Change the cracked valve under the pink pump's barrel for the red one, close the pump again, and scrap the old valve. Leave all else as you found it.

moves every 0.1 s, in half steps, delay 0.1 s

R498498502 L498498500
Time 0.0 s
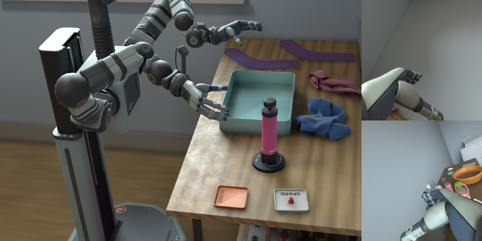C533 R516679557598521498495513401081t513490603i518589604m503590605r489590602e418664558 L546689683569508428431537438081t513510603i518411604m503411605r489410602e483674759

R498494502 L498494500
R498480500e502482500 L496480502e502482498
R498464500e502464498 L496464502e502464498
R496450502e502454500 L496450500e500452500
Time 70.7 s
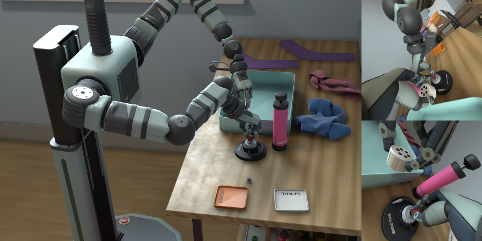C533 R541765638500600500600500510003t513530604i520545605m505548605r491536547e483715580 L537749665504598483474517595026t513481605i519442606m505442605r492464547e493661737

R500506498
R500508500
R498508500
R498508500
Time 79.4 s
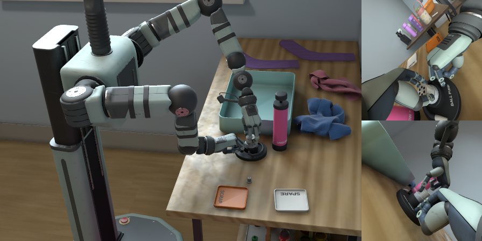C533 R533778634563577512576436514000t518537567i514541605m505536563r492534556e486696590 L542768641500600496474504596023t516478604i521444605m503442605r492464547e513668706

Ri502490496 Lt500492498i499504499m500505499
L498496498502498500500t500501500i501500500m499500500
Li501500500m500499500
Ri501490496 L498496500500498500500i500499500
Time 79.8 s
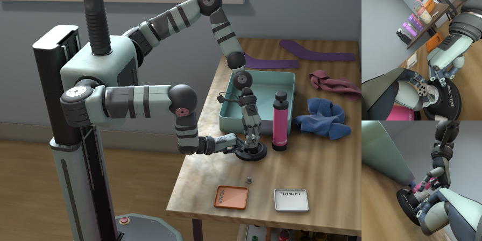C533 R533778634563577511576436514000t518537567i516540605m505536563r492534556e486696590 L541767640500600496473504596027t516481604i522443605m502440606r492464547e513668706

L500496500500498500500t500500499m501499500
L500496500500498500500t500502500i499497500m500497500
L500496498t499507500i499493500m501494499r500501502
L500492498t498504500i499495499m501497499r500501504
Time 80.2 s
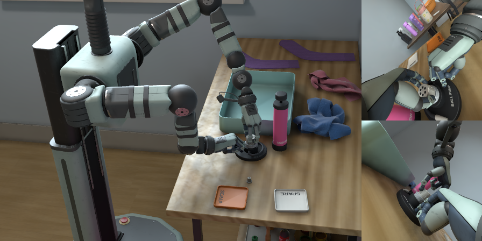C533 R533778634563577512576436514000t518537567i515540605m505536563r492534556e486696590 L542767641500600496472504596032t516483604i521440605m503437606r492464547e512667706

L500482500t497504500i499495500m501495500r500502505
L500470500500498500500t497505500i499494500m501494500r500501505e491486511
L506452501502492500500t498508500i499491500m501491500r500501504
Ri501491496 L514434501502486500500t499510500i500490500m501489500r500500503
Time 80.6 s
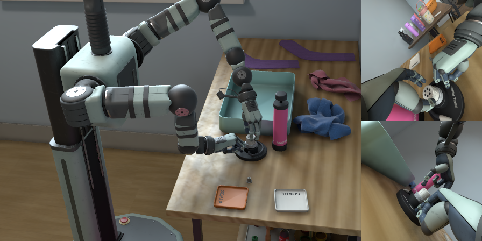C533 R533778634563577512576436514000t518537567i515540605m505536563r492534556e486696590 L543759641501600497468503595049t513491604i520430605m505429605r492466554e510664708

L520418502502482500500t499511500i500489500m501489500r500500502
Ri501492497 L526408502502478500500t500511500i500490500m501489500
Ri502491496 L528406502502474500500m500494500r500500501
L530404503502472500500t500504500m500498500
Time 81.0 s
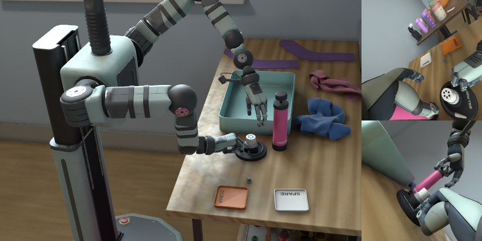C533 R533778634563577511576436514000t518537567i515540605m505536563r492534556e486696590 L548740642501600498452503588072t513502604i520419605m505417605r492466555e503653710

Ri501492497 L532406503504472502500
L536410503504474502500
Ri499490496 L546430506502474500500
L557448509502474500500
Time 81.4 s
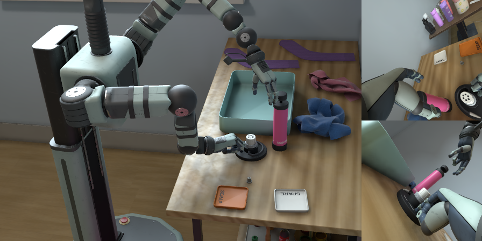C533 R533778634563577512576436514000t518537567i514541605m505536563r492534556e486696590 L557722643500600499436501576072t513503604i520419605m505418605r492466555e496645708

L561472509502478500500
L558490507502482500500
L538498505
L518498502500496500500
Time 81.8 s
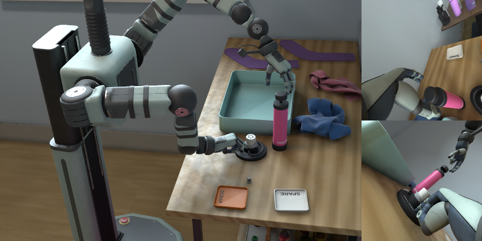C533 R533778634563577512576436514000t518537567i514540605m505536563r492534556e486696590 L568720645500600500428500569072t513503604i520419605m505418605r492466555e498646703

L504500500500498498500
hold
hold
hold
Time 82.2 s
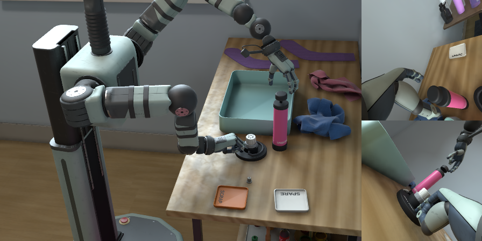C533 R533778634563577512576436514000t518537567i514540605m505536563r492534556e486696590 L568720645500600500427500569072t513503604i520419605m505418605r492466555e499646703

Li500499500
Lt500502500i499497500m500499500r500501504
Lt500505500i499495500m499497500r499499521
Ri501492496 Lt500507499i498494499m499494500r498477543
Li498495499m498494500r498454543
Lt500503499i499497499m499495500r499445526
